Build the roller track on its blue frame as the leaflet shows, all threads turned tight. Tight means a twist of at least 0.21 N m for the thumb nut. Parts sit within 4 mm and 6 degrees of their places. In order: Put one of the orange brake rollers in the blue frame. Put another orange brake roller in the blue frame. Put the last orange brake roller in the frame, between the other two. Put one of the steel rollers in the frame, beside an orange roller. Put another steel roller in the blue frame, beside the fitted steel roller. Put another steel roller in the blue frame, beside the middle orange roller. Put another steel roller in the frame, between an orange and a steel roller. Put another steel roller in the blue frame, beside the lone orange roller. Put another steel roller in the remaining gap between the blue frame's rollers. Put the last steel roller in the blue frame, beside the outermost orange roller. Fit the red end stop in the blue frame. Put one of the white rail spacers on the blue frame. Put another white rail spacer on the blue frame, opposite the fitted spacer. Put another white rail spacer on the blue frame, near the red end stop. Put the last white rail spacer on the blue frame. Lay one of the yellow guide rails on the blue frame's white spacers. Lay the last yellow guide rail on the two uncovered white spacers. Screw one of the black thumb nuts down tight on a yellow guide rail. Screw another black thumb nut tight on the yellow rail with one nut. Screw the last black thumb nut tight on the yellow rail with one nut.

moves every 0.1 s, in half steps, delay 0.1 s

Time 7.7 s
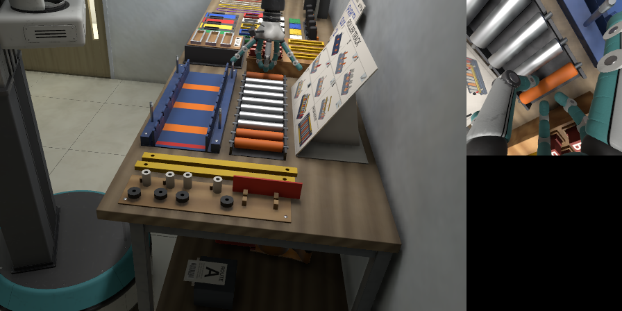C534 R536642597498598479509521597037t500473647i613464629m516521646r484521646l389464630e454534573

R494520502
R497526499
R499532496
R499530498
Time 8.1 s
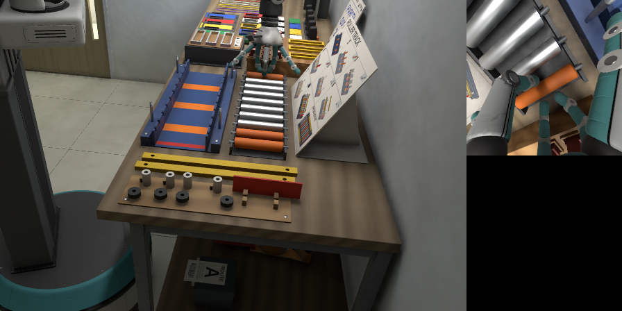C534 R536647597498598479509521597037t500473647i613464629m516521646r484521646l389464630e455537574

R497520499
R497504499500500500500
R499498496
hold
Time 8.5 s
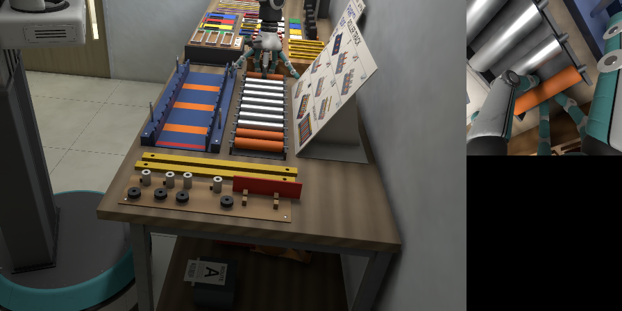C534 R536650597498598479509521597037t500473647i613464629m516521646r484521646l388464630e455539574

Rt500502500m499499500r501499500l499500499
Rt500506500m497497500r503497500
Rm497496500r503496500
Rt500506500l498499498
Rt500501499
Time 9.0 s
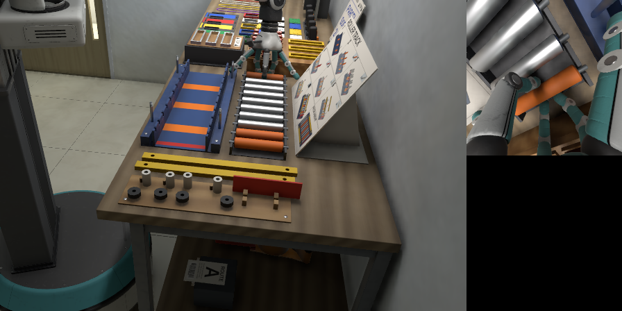C534 R536650597498598479509521597030t500477647i613464629m513519647r486519647l390464632e455539574

Rt500509496i498500502m496494497r504494497l499499499
Rt500517491i495501505m492488493r508488493l502501502
Rt500522487i494502505m489485490r511485490l506502505
R497494499i494502505m491485491l508503506
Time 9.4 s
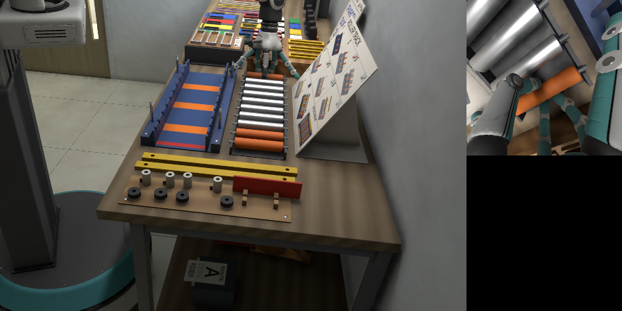C534 R536650597498598479509521597026t500479647i610464631m512518646r488518646l390464631e455539574

R497476499i494502505r508485491l507502505
R497454499i494502505r506485492l506502505
R495432497i494502505m493484491r506484492l506502504
R487420492t500521488i494502504l506502504
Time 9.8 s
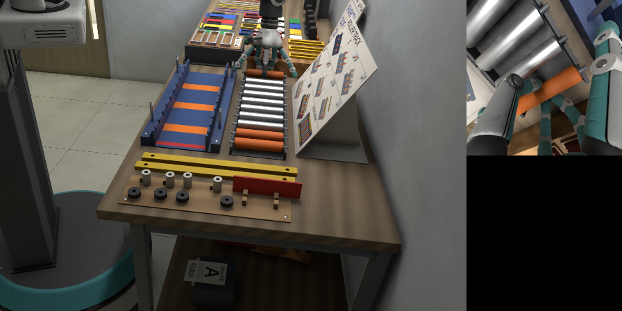C534 R536646597498598479509521597024t500480646i604466637m510518645r490518645l397467637e455535573

R461416483504500501500
R433424473506500500500i498500501m494484492r505484492l505502503
R410450465506500500500i497501502m495484492l505502503
R398476461506500500500t500520488i496501502r504484492
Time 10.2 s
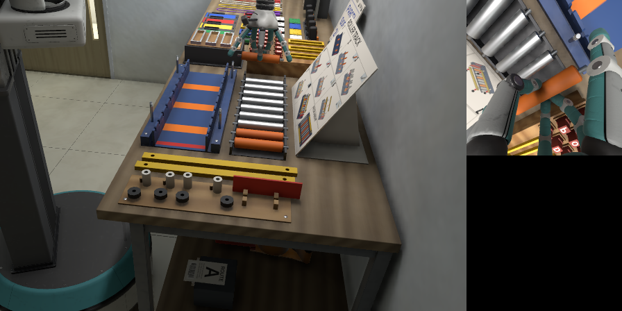C534 R526628594499598482509518598024t500480646i598468641m510517646r490517646l404469642e445510569

R393492458508500500500
R391496459509500501500t500519489m496485492r503485492l502500501
R389500459507500502500i497501501m497485492
R393506460507500502500
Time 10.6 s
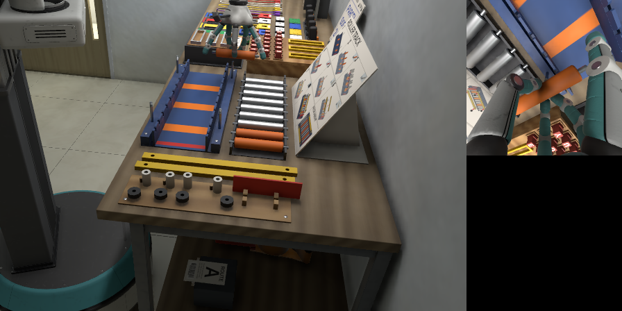C534 R506627587500599488509512599024t500480646i594469643m510517646r490517646l407470644e435497564

R407522464506500500500i496501502r503485493
R423538469506500500500
R450550480
R476548489t500521488m497484492r502484492
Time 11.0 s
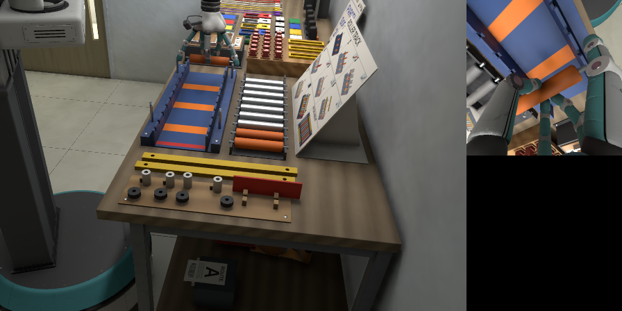C534 R484633579500600493509507599024t500479646i590470645m510517645r490517645l408470644e428490560

R490530495
hold
R497498497t500520488m498484493r502484493
hold
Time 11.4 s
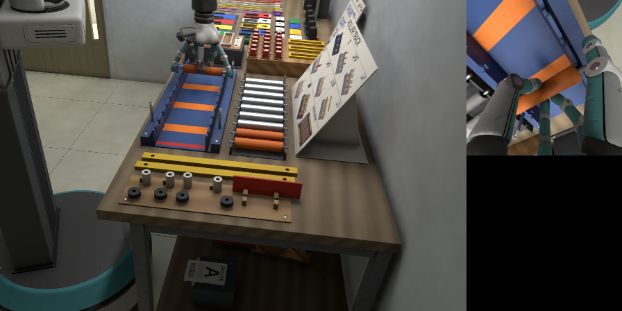C534 R483639579500600493509507599024t500479647i590471645m510517645r489516645l408470644e430491561

R499500498
R500514500501500497500
R498528501m499484493r501485493
R497530499499498498500
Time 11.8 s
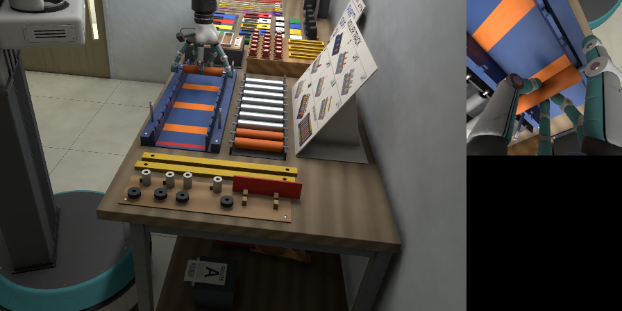C534 R483640579500600493509507599024t500479647i590471645m511516645r490516645l408470644e431492561

R499522498t500520489m500484493r500485493
R499512498
hold
Rr499485494
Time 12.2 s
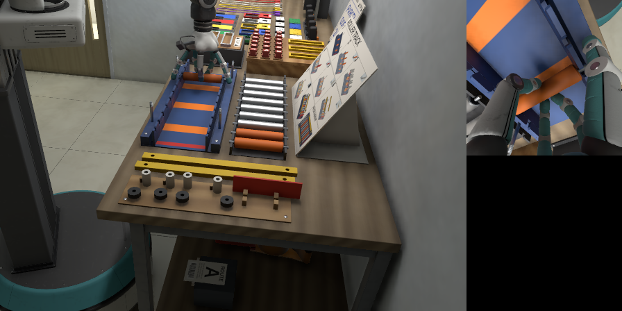C534 R483645579501600493508507599024t500479647i590471645m511516646r490516645l408470644e434495563

hold
Rt500515492m497491496r502491496
Rt500505498m500496499r500496499
Rt500499500m501500500r499500500
Rm501500500r499500500
Rm501501500r499501500
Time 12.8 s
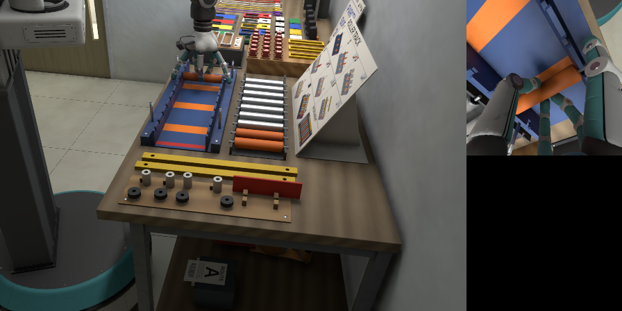C534 R483645579501600493508507599026t500477647i590471645m511517646r489517646l408470644e434495563

Rt500500499m501501500
Rt500498500m503502500r498502500
Rt500496499m504503499r497503499
R499500498m503503500
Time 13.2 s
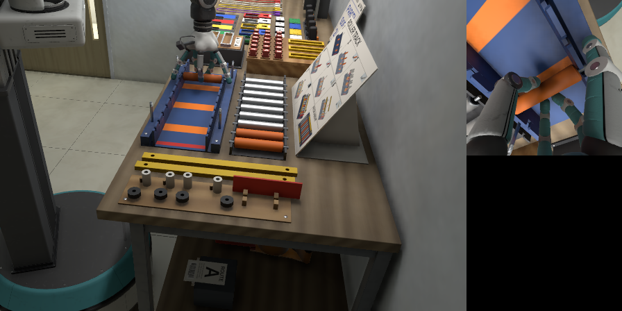C534 R483645579501600493508507599030t500475647i590471645m513519646r488518646l408470644e434495563

Ri509497495r498502500l492498495
R499496498i513496492m501501501r498501501l488496492
R499478498i518494488m501501501r498501501l487496492
R499458496500502500500t500501500l488496491
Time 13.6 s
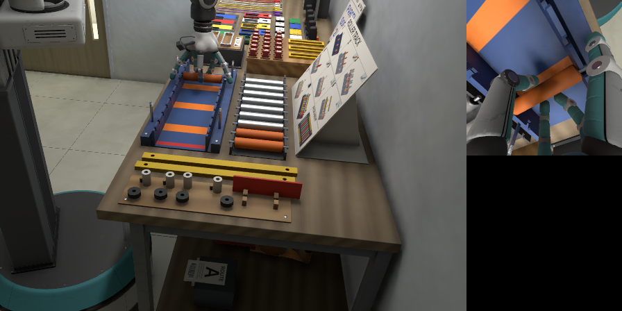C534 R483645579501600493508507599036t500472646i596468642m515521646r486521645l403468641e434495563

R502440487500510500500i510497492r499501501l490497492
R509434474500522500500i506498495l493498494
R519444454498542501500
R528460437498558501500
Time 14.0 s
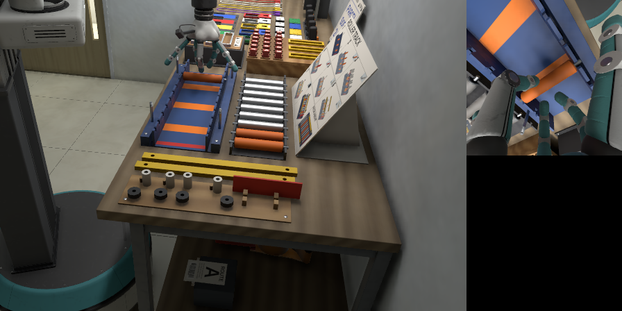C534 R484633575500600492520507598038t500473646i612464630m515522646r484522647l389464630e427488557

R534478427498566501500l499500499
R534488427497570503500
R531496425497570503500
R531498425499568503500
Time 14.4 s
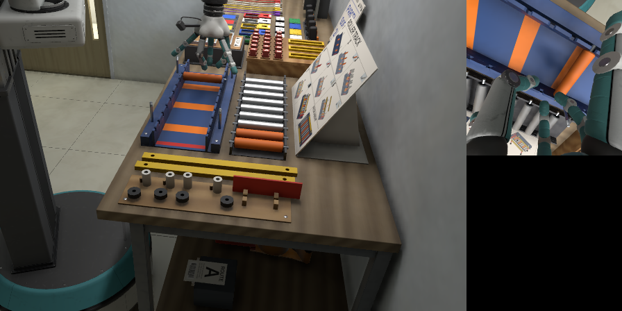C534 R490629562495600492559509580038t500473646i613463629m515522646r484522647l388464630e429488551

R531498425499568503500
R533498425497570503500
R534500427497570503500
R532500427499568503500
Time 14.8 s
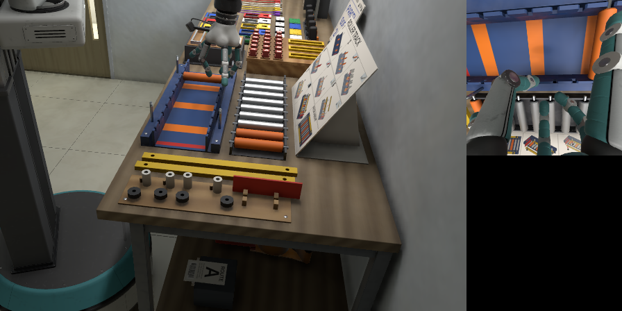C534 R498629545489599495593512535038t500473646i613463629m515522646r484522647l387464629e436493542

R531498425501568502500
R531498425501568502500
R531498425499568503500
R529500426501570502500
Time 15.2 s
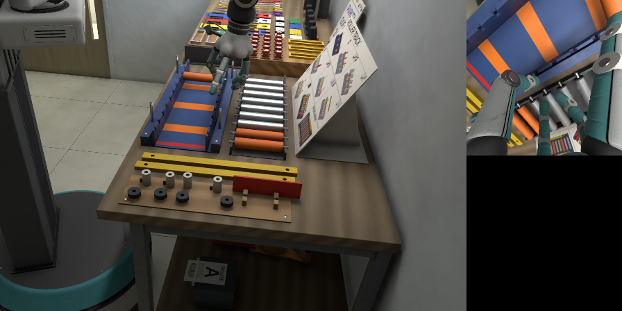C534 R504629531486599501599514491038t500473646i613463629m515522646r484522647l387464629e439496535

R531498425501570502500
R532498427501568502500
R530498428501568502500
R530498428503568501500
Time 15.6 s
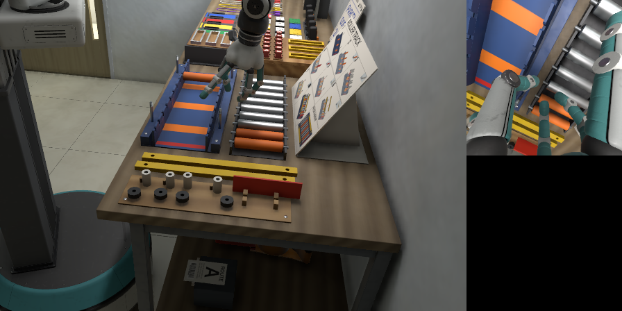C534 R511629516486599509581516443038t500473646i613463629m515522646r484522647l387464629e443501525

R529500426502568499500
R529500426502568499500
R530504428502570499500
R530512430502568499500
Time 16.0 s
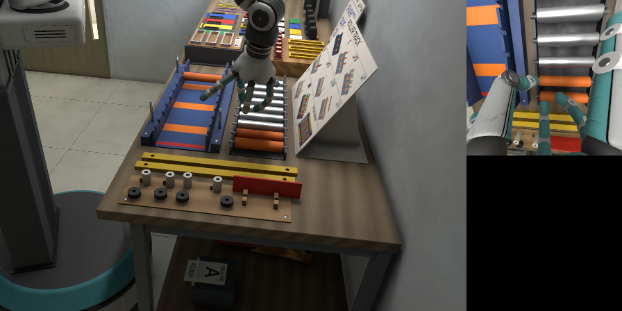C534 R519629498493598517537519409038t500473646i613463629m515522646r484522647l387464629e445509513

R526528435502562499500
R521542445502552499500
R512550465502534499500
R505546484499518498500
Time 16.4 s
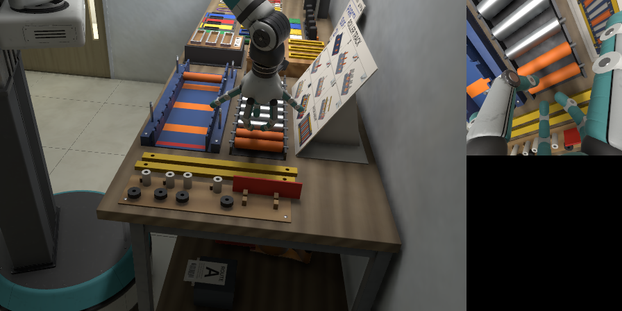C534 R524635486500598520499520402038t500473646i613463629m515522646r484522647l387464629e447515507

R501528496
hold
hold
hold
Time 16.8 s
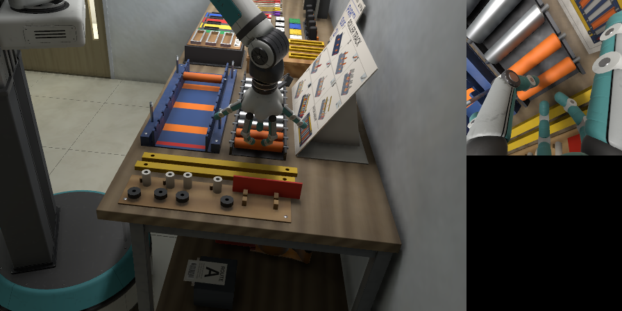C534 R526641484502598520491520403038t500473646i612463629m515522646r484522647l387464629e449520505

hold
hold
R499498503
R497498505
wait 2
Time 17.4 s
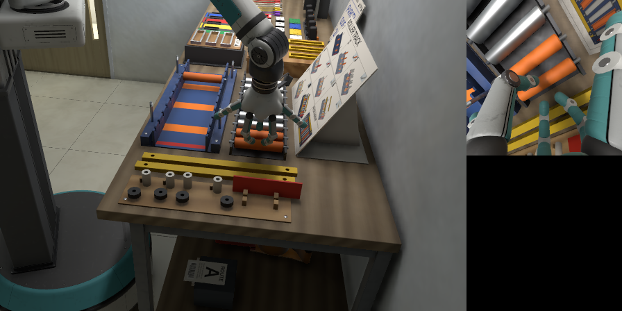C534 R526642484502598520491520402038t500473646i612463629m515522646r484522647l387464629e449520506

R498496501
hold
R499500503
R500506508
R501514510
R500524506
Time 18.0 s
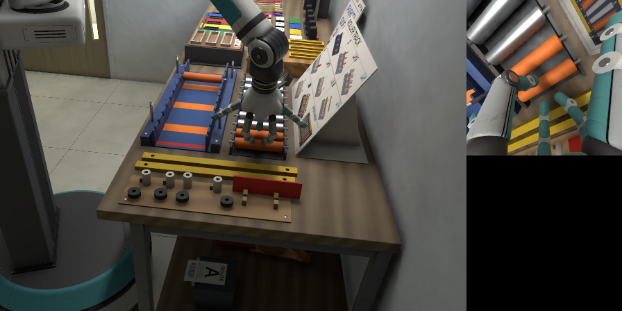C534 R526642485502598520491520402038t500473646i612463629m515522646r484522647l387464629e449520506

R497530503
R498532501502500499500
R498524501
R498512501
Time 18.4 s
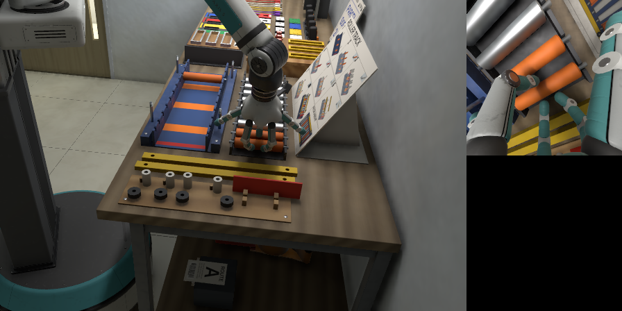C534 R526648486502598521491521403038t500473646i612463629m515522646r484522647l387464629e451524505

hold
hold
Rt500501500m499499500r501498500
Rt500504500m498496500r503496500
Rr503496500
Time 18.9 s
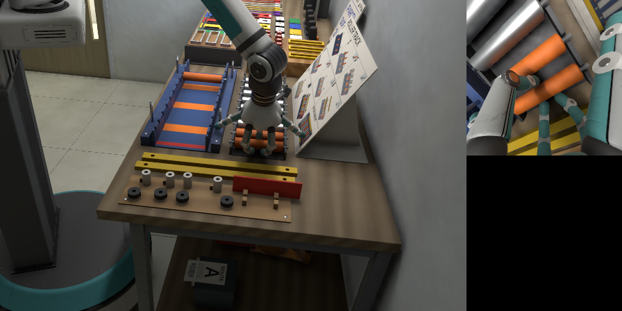C534 R526650486502598521491521403036t500474646i612463629m515521646r485521647l387464629e452525505

Rt500504500m497496500r503496500
Rt500500501m497496500r503496500
Rt500504498m498497498r502496498l501500501
Rt500513493i498501502m494491494r507491494l505501504
Rt500520488i494502505m491486490r510486490l506502505
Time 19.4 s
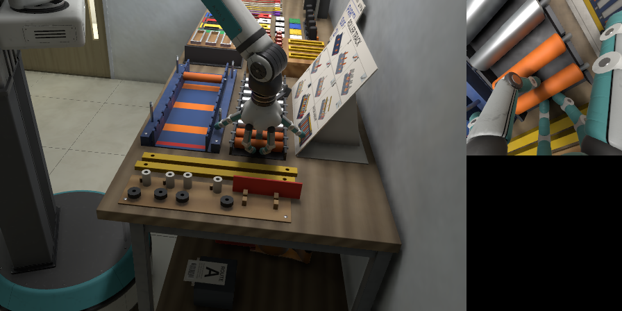C534 R526650486502598521491521403029t500476647i612463629m513518647r487518647l387464629e452525505

R498494501t500521488i493503506m491486491r510485490l506502505
R498476501i494502505m492485491r508484490l506502505
R496454501i494502505l506502505
R494432502i494502505l506502504
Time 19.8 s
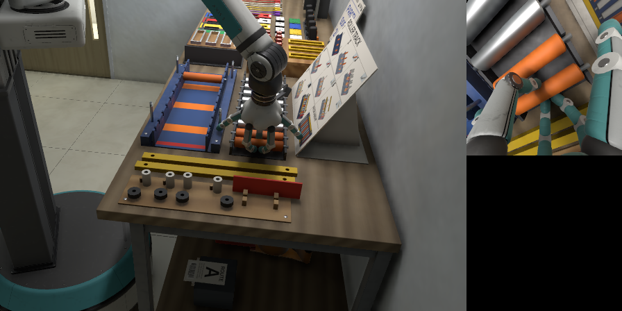C534 R526647486502598521491521403024t500479645i606466636m510517645r490517645l395466636e450522505

R487420506498500501500t500520488i494502504m493485492r506484491l506502504
R464418518496500501500m494485492l506502504
R440424529496500501500l507502504
R416448539494500502500i496501502m494484491r506483491l507502504
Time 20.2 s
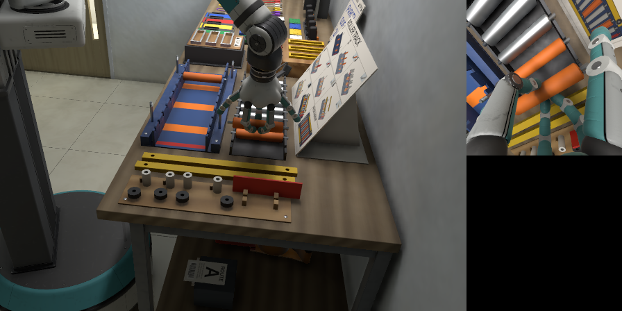C534 R523634487502598520491520402024t500479645i599468640m510516645r490517645l401468640e446512508

R403474545492500502500i495502503r505483491
R396490549492500502500i494502503m495484491l505502502
R396496549492500500500
R395500547492500500500i496501502l503501501
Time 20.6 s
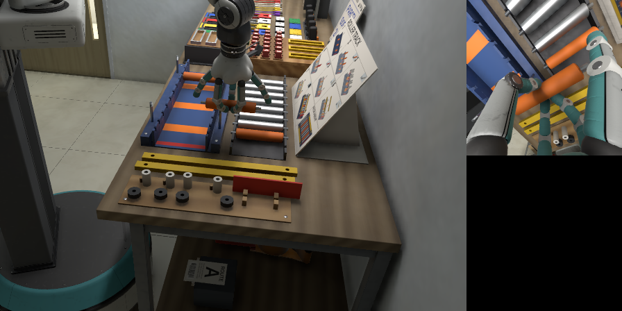C534 R501627497501599514491514401024t500479645i593470643m510516645r490516645l409471644e431492517

R399506546492500502500i496501502r505483491
R412522540494500502500
R429538533494500502500
R454548521m496483492r504483491
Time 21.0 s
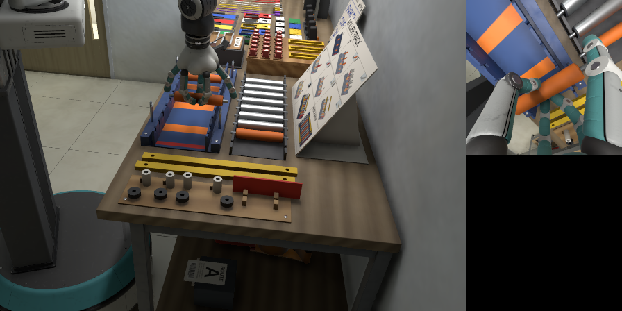C534 R481630506501600508491508401024t500479645i589471645m510516645r490516645l411471645e424485522

R476548512
R490530503
hold
R497498499t500521488m497483491r503482491
